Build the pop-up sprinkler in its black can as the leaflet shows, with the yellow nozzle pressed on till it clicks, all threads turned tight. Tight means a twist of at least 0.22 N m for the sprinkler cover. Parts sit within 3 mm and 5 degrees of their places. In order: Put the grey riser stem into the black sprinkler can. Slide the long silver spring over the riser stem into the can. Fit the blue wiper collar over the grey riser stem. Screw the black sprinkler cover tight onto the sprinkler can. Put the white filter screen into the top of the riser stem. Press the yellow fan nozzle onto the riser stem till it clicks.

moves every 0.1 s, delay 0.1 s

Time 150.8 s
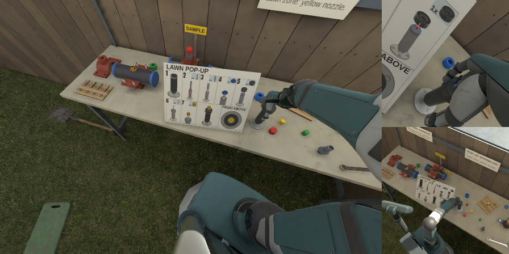C561 R582625341497600491531509595048t515506624i520593625m506543574e555527243

R518500509501504500500i497502499
R518500503500504500500i496496500
R517500498500504500500i497493501
R515501492500504500500i498493501
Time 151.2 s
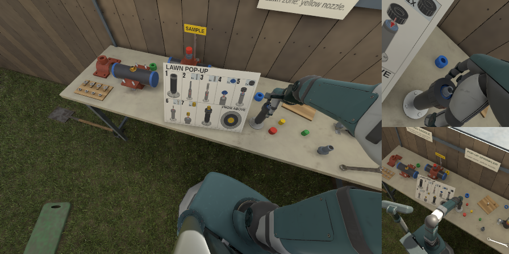C561 R589625343497600492536509593048t515506624i516594625m506543574e556528247

R513500487500504500500i499493501
R509500482500503500500i499492500
R503501479500502500500i500491500
R496501479500501500500i501490500
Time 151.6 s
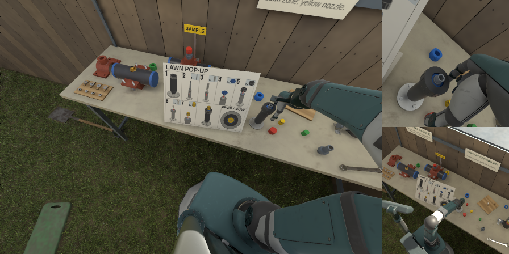C561 R593626337496600492541508591047t515506624i513592624m506543574e555527243

R490500480i502490501
R484500485499497500500i503490501
R480500491499495500500i503495501
R478500499500494500500
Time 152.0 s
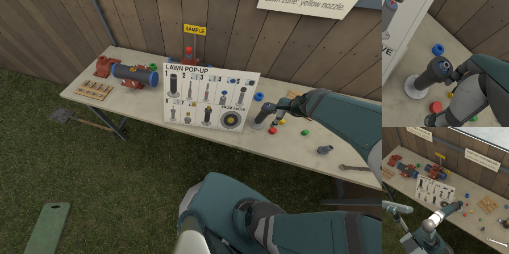C561 R588626330497600492539509592042t515506624i514581625m506543574e552527236

R478500506500494500500i503502501
R482501512500494500500i502505500
R486501518500495500500i501508500
R493501521i500510500
